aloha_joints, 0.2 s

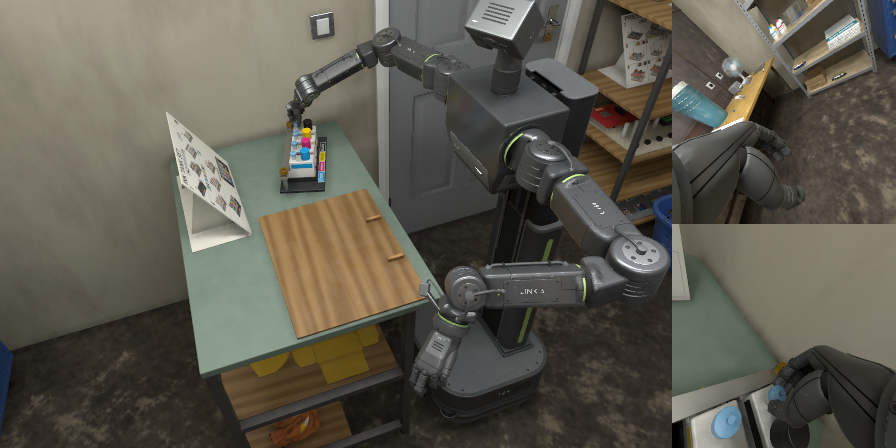R joints 89 84 -110 80 54 -61 87, 439 -655 126, 0 1 -100, 26 -97 -1, 14, tips 13 25 104, 21 53 105, 5 52 105, -9 36 47, -19 36 43. L joints 96 90 -99 111 57 -68 62, 472 485 232, 0 0 -100, -82 -57 0, 39, tips 13 -13 105, 20 -65 106, 6 -65 105, -9 -34 56, -18 -33 50. Torso joints 760. Base. Camera 733 930 1127, -18 -70 -69, -95 31 -7
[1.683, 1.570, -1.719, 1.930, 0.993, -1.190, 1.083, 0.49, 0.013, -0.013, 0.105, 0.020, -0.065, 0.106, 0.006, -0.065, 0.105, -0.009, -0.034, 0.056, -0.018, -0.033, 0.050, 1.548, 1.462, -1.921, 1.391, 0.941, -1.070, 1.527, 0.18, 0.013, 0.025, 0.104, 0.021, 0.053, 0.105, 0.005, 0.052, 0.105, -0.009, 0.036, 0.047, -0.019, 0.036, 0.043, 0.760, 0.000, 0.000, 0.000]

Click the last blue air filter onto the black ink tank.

[1.682, 1.570, -1.721, 1.929, 0.992, -1.187, 1.084, 0.49, 0.013, -0.013, 0.105, 0.020, -0.065, 0.106, 0.006, -0.066, 0.105, -0.009, -0.033, 0.056, -0.018, -0.033, 0.049, 1.552, 1.464, -1.917, 1.393, 0.942, -1.075, 1.522, 0.19, 0.013, 0.024, 0.104, 0.021, 0.053, 0.105, 0.005, 0.053, 0.105, -0.009, 0.036, 0.047, -0.018, 0.036, 0.043, 0.760, 0.000, 0.000, 0.000]
